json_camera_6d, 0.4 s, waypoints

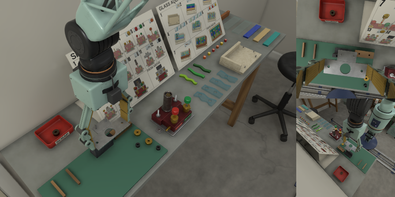R -123 97 769, -2 69 72, 67 -53 52, 131. Camera 753, 0 -69 -73
{"arm": {"position": [-0.123, 0.097, 0.769], "rotation": [-0.740, -0.494, 0.456, 0.672, -0.527, 0.520], "gripper": 0.131}}

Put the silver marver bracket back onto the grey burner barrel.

{"arm": {"position": [-0.015, 0.018, 0.826], "rotation": [-0.740, -0.492, 0.460, 0.673, -0.536, 0.510], "gripper": 0.122}}
